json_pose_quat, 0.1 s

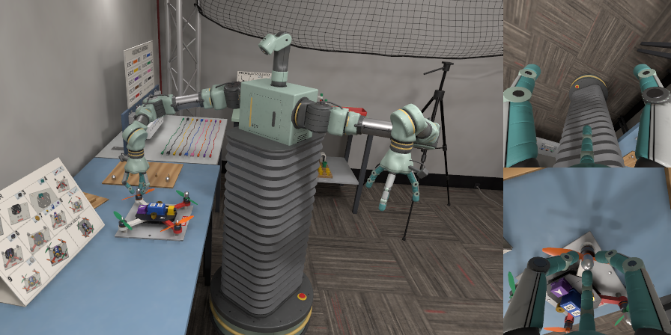R 499 -315 81, 0 -1 -100, -93 38 -1, 30, tips 0 -23 147, 20 11 147, -20 11 146. L 204 579 304, 0 0 -100, 99 15 0, 142, tips 0 82 147, 71 -41 147, -71 -41 147. Base. Camera 1245 873 810, -71 -57 -41, -65 76 6
{"right": {"position": [0.499, -0.315, 0.081], "rotation": [0.000, -0.559, 0.829, -0.004], "gripper": 0.030, "thumb": [0.000, -0.023, 0.147], "index": [0.020, 0.011, 0.147], "middle": [-0.020, 0.011, 0.146]}, "left": {"position": [0.204, 0.579, 0.304], "rotation": [0.000, 0.651, 0.759, 0.000], "gripper": 0.142, "thumb": [0.000, 0.082, 0.147], "index": [0.071, -0.041, 0.147], "middle": [-0.071, -0.041, 0.147]}, "base": [0.000, 0.000, 0.000]}

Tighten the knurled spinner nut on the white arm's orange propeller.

{"right": {"position": [0.499, -0.316, 0.081], "rotation": [0.001, -0.819, 0.574, -0.003], "middle": [-0.020, 0.011, 0.147]}}
